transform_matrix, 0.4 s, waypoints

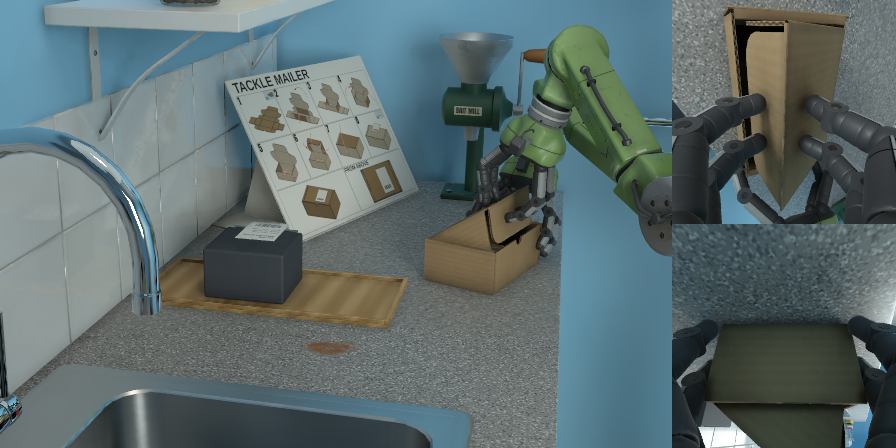R 440 -181 32, 13 53 -84, -98 19 -3, 100, tips 19 -58 147, 18 58 147, -18 62 146, -18 -62 146. L 429 -78 117, 37 -6 -93, 91 -16 37, 28, tips 18 23 145, 18 -22 145, -18 -22 145, -18 21 145. Base. Camera 103 1333 532, 38 -88 -30, -92 -40 1
right matrix: -0.144 -0.981 0.133 0.440 -0.824 0.193 0.532 -0.181 -0.548 -0.033 -0.836 0.032; gripper: 0.100; thumb: 0.019 -0.058 0.147; index: 0.018 0.058 0.147; middle: -0.018 0.062 0.146; ring: -0.018 -0.062 0.146
left matrix: 0.173 0.915 0.366 0.429 0.985 -0.161 -0.062 -0.078 0.002 0.371 -0.929 0.117; gripper: 0.028; thumb: 0.018 0.023 0.145; index: 0.018 -0.022 0.145; middle: -0.018 -0.022 0.145; ring: -0.018 0.021 0.145
base: 0.000 0.000 0.000

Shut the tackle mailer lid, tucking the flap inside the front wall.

right matrix: -0.141 -0.981 0.132 0.441 -0.824 0.191 0.533 -0.181 -0.548 -0.033 -0.836 0.032; middle: -0.018 0.017 0.144; ring: -0.018 -0.017 0.144
left matrix: 0.172 0.875 0.452 0.437 0.985 -0.153 -0.079 -0.080 0.001 0.459 -0.888 0.111; gripper: 0.045; thumb: 0.018 0.030 0.146; index: 0.018 -0.032 0.147; middle: -0.018 -0.033 0.147; ring: -0.018 0.032 0.147
